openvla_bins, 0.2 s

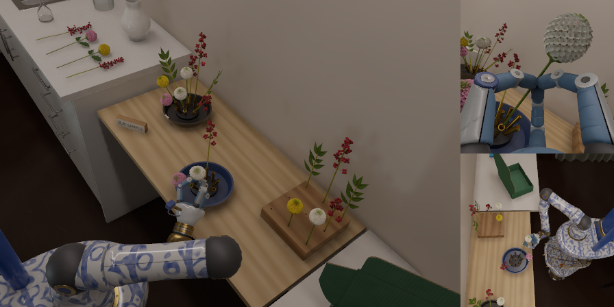R -93 76 1218, 28 -92 29, 96 25 -12, 1, tips 0 -9 132, 7 5 133, -7 5 133. Base. Camera 1911, 6 -70 -72

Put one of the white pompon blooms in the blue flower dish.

128 131 136 128 128 128 0 128 128 128 128 128 128 128 128 128 128 128 128
